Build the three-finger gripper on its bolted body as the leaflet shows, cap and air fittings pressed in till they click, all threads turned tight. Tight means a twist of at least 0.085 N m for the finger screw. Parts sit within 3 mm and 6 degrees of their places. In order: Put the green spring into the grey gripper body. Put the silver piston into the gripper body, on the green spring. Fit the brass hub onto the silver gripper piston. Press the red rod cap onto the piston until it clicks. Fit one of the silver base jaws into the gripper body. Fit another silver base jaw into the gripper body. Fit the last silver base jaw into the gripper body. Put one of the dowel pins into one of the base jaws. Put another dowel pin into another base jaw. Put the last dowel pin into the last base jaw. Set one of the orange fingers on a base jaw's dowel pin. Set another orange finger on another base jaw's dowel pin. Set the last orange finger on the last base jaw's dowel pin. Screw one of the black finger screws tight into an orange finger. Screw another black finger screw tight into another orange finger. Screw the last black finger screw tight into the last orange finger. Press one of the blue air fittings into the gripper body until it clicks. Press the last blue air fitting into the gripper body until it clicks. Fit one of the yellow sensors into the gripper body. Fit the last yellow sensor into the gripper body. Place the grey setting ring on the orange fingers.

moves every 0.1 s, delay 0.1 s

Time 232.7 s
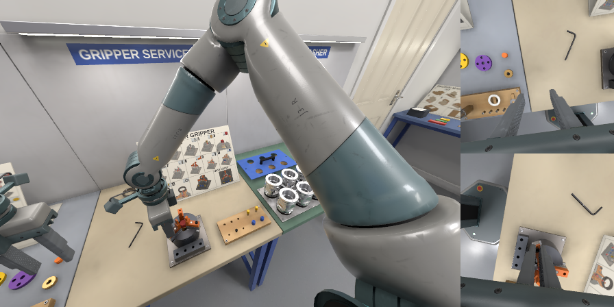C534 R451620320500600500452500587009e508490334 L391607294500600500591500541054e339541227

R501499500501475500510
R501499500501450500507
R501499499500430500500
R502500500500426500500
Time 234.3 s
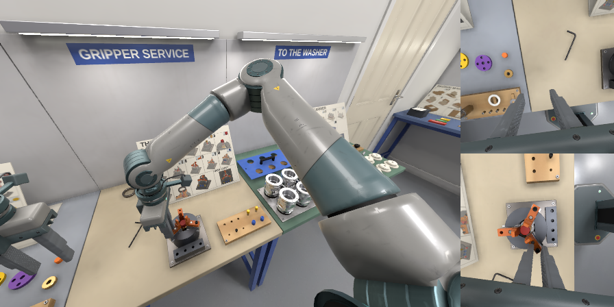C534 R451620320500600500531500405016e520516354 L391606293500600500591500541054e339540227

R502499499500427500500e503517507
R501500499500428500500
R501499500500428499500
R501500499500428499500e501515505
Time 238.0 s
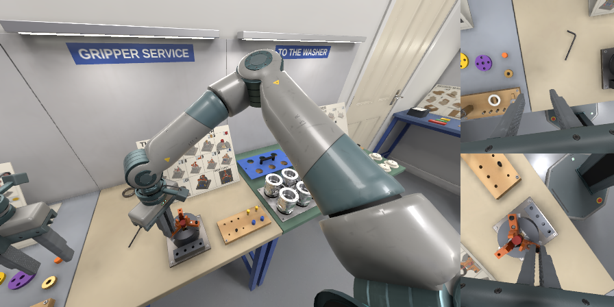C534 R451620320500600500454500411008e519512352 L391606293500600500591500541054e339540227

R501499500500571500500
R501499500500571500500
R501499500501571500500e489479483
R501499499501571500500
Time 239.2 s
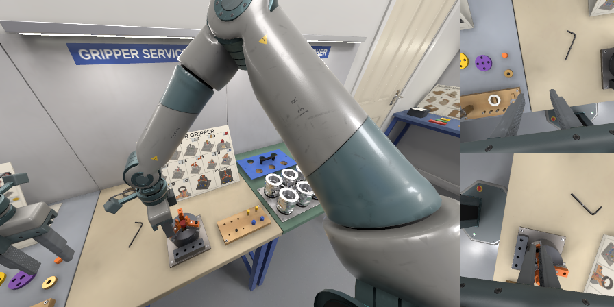C534 R451620320500600500454500589008e507489332 L391606294500600500591500541054e339540227

hold
R501499500500476501510
R501499500501452501508
R501499499501433500500
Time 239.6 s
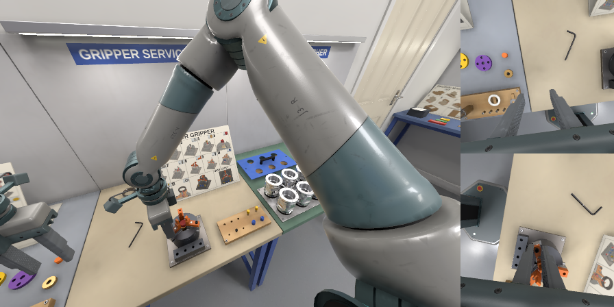C534 R451620320500600500445500583018e507489332 L391606294500600500591500541054e339540227

R502500500501428500500
R502500499500428500500
R502500500500428500500
R501499500500428500500
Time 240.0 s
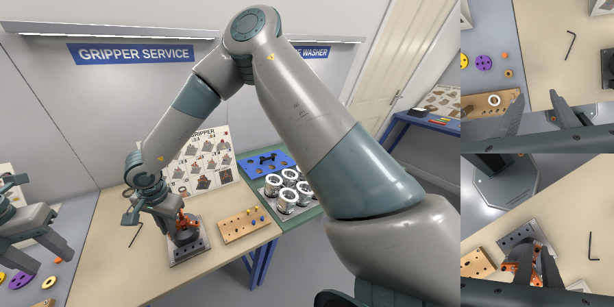C534 R451620320500600500401500516016e512497341 L391606293500600500591500541054e339540227

R501499500500427500500e510525519
R501499499500427500500
R502500499500427500500
R501499499500427500500e507522515
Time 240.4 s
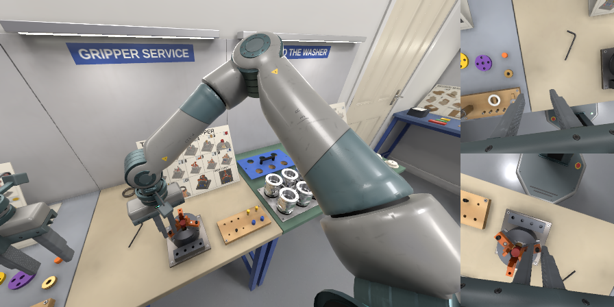C534 R451620320500600500423500436016e516505348 L391606293500600500591500541054e339540227

R501500500500427500500
R501499500500427500500
R501500500500427500500e506520511
R501499499500427500500
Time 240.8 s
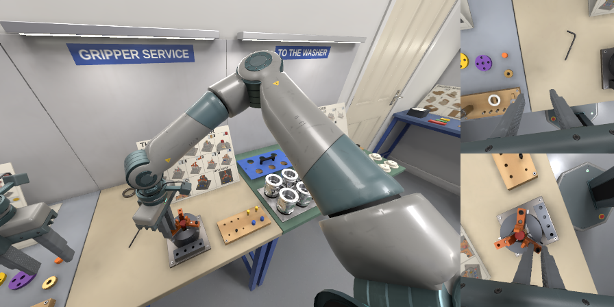C534 R451620320500600500498500400016e519512352 L391607293500600500591500541054e339541227

R502499499500428500500
R502499499500428500500e504517508
R502499499500427500500
R501500500500427500500
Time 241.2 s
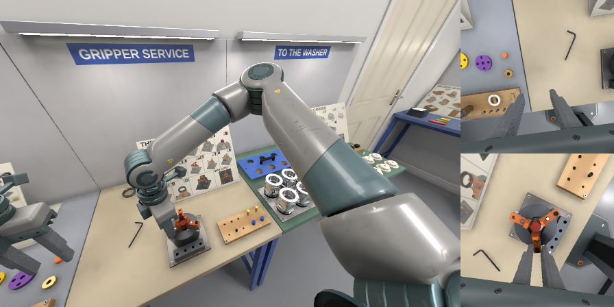C534 R451620320500600500574500433016e521518355 L391606293500600500591500541054e339541227

R501499499500427500500e501516505
R501500500500427499500
R501499500500427500500
R501499499500427500500e501514504
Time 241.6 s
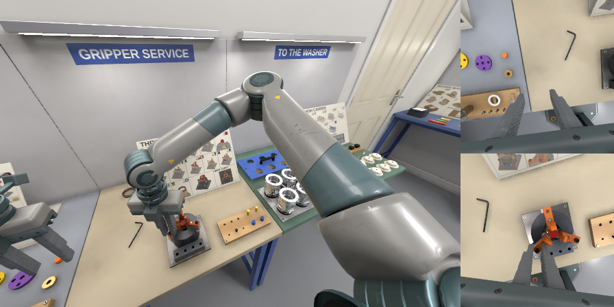C534 R451620320500600500599500512016e522523357 L391606293500600500591500541054e339540227

R501499499500427500500
R501499499500427500500
R501500499500431500500e500511503
R502499500501451500500
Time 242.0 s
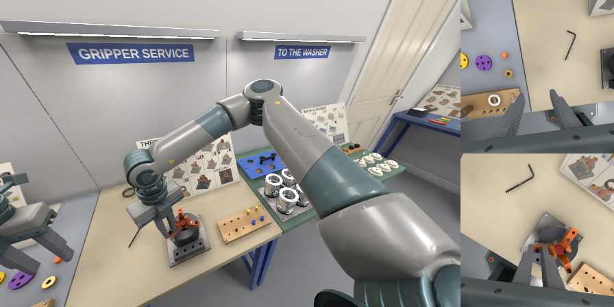C534 R451620320500600500556500583016e523527359 L391606293500600500591500541054e339540227

R501499500501474500500
hold
hold
hold
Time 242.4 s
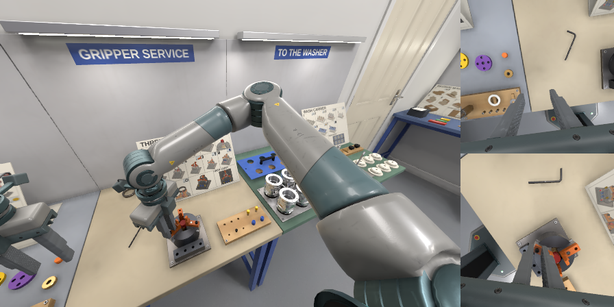C534 R451620320500600500527500596016e522528359 L391606293500600500591500541054e339540227

hold
R502499499500523500484
R502499499500547500500
R502499499500565501500e500492498
R501499499500570501500
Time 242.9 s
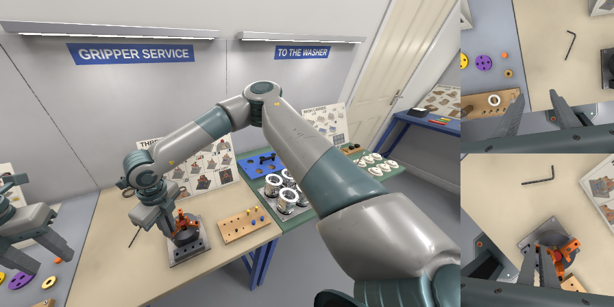C534 R451620320500600500546499589009e522528359 L391606293500600500591500541054e339540227

R501499499500571501500e498489496
R501500499500572500500
R501500499500572500500e497489496
R501500500500572500500
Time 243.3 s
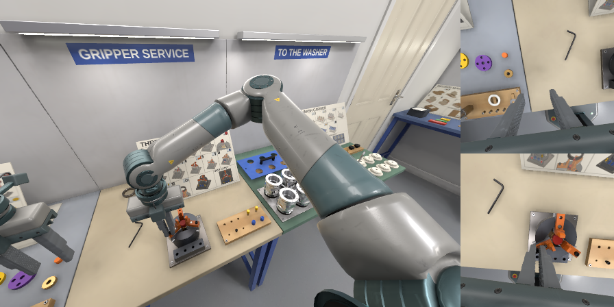C534 R451620320500600501597500526008e522524358 L391606293500600500591500541054e339540227

R501500500500572501500e498486495
R501500500500572501500
R501500500500572501500
R501500500500573501500e496486493
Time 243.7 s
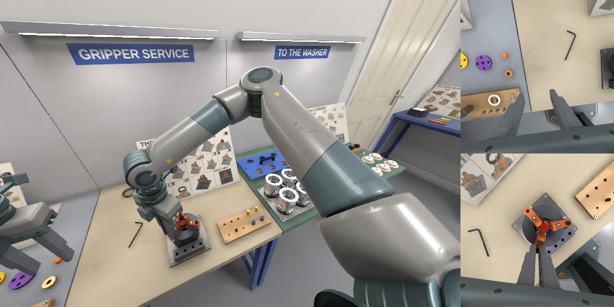C534 R451620320500600500584500445008e520519356 L391606293500600500591500541054e339540227

R501500500500574501500
R501500500501575501500
R501500500501575500500e493483490
R501500500500575500500
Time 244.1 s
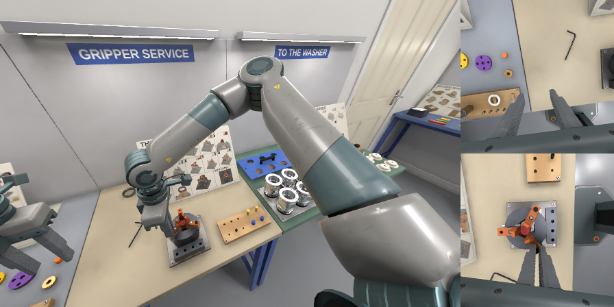C534 R451620320500600500513500401008e519514354 L391606293500600500591500541054e339541227

R501499500500568500500
R501500500501555501500
R501500500501544500500e493487491
R501500500501537500500
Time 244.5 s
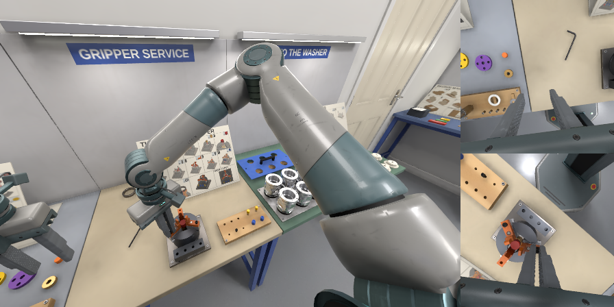C534 R451620320500600500438500422008e518509350 L391606294500600500591500541054e339540227

R501500500500535500500
R501500500500534500500
R501500501500529500500
hold
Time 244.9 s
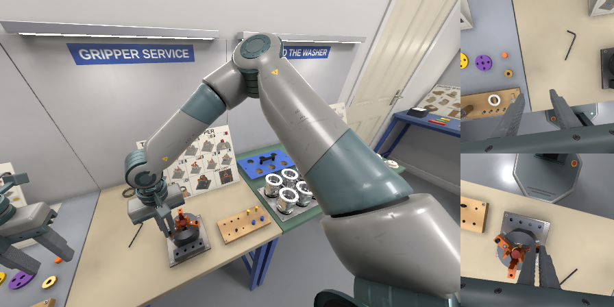C534 R451620320500600500411500454008e516505348 L391606294500600500591500541054e339540227

R501500501501508500500
hold
hold
hold
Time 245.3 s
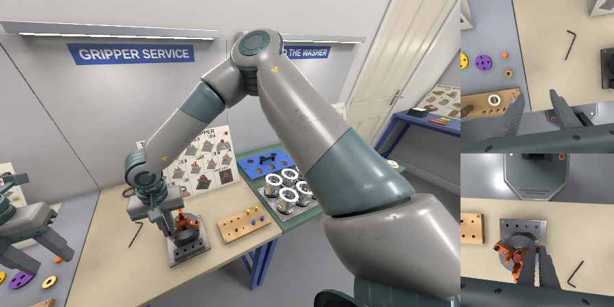C534 R451620320500600500405500468008e515504347 L391606294500600500591500541054e339540227

R501499500500500500500
hold
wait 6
R501499499500500500510
R501499499500500500508
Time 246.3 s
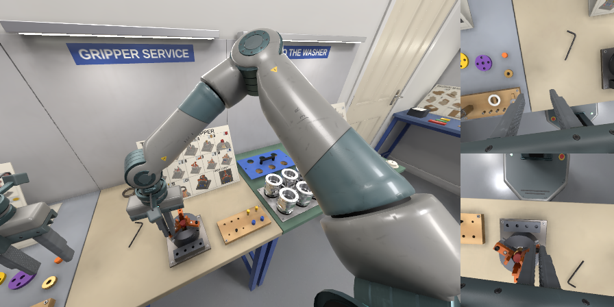C534 R451620320500600500405500468013e516504347 L391606294500600500591500541054e339540227

hold
R503491500501498501500
R504479501501494501500
R516468504501486501500
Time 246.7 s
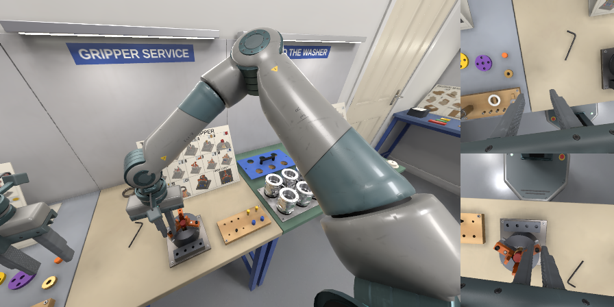C534 R452619320500600500405500467016e516503346 L391606293500600500591500541054e339540227

R533466506500477500500
R550475510500468500500
R561489512500463500500
R565504514500459499500
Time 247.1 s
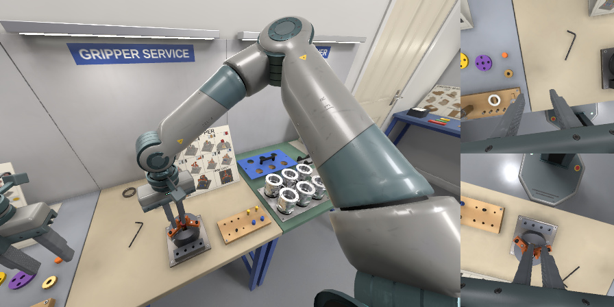C534 R462609322499600501418500443016e529499349 L391606294500600500591500541054e339540227

R565515513500458499500e561520519
R563523513500457499500e557524516
R561528512500457499500
R558532512500457499500
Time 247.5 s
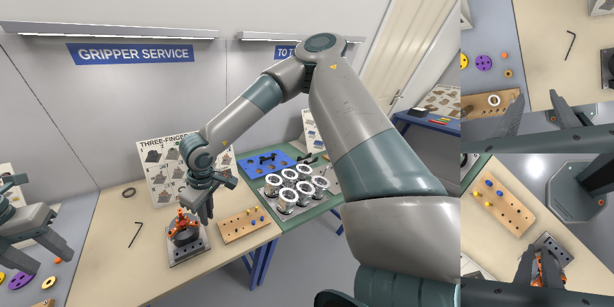C534 R483614327499600500455500411016e550504355 L391606293500600500591500541054e339540227

R556537511500459499500
R548542509500463499500e546548513
R538545507500468500500e537555512
R525541504500477500500e526556511
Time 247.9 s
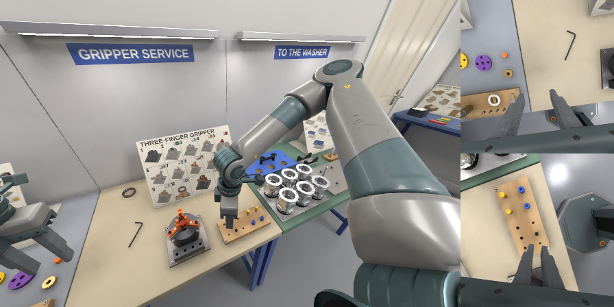C534 R501627331500600500500500400016e568516359 L391606293500600500591500541054e338541227

R513533502500487500500e515545509
R505521500
hold
hold
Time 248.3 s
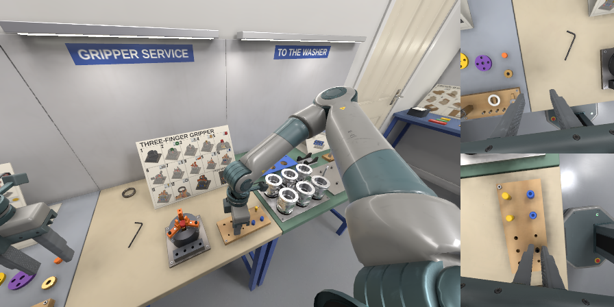C534 R506638331500600500517500401016e575532362 L391606293500600500591500541054e338541226

R500500499
hold
hold
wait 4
R501500499500500500484
